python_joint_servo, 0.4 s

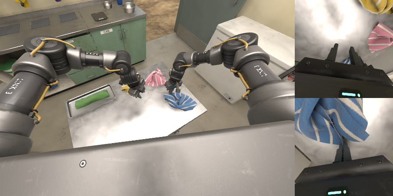R joints 83 25 -122 82 -54 -2 -45, 537 -236 862, 0 0 -100, -23 97 0, 2. L joints 86 7 -108 97 -58 -12 52, 482 -7 956, 10 -24 -96, 80 -55 22, 36. Torso joints 857. Base. Head -7 60. Camera 116 3 1536, 49 -7 -87, -12 -99 1
right.servo_j([1.446, 0.431, -2.131, 1.438, -0.943, -0.028, -0.779])
right.gripper.move(0.002)
left.servo_j([1.496, 0.120, -1.879, 1.695, -1.019, -0.206, 0.910])
left.gripper.move(0.036)
torso.move(0.857)
base.move(0.000, 0.000, 0.000)
head.move(-0.122, 1.050)

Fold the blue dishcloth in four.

right.servo_j([1.467, 0.563, -2.071, 1.443, -0.956, 0.073, -0.696])
right.gripper.move(0.000)
left.servo_j([1.473, 0.032, -1.871, 1.579, -1.015, -0.189, 0.895])
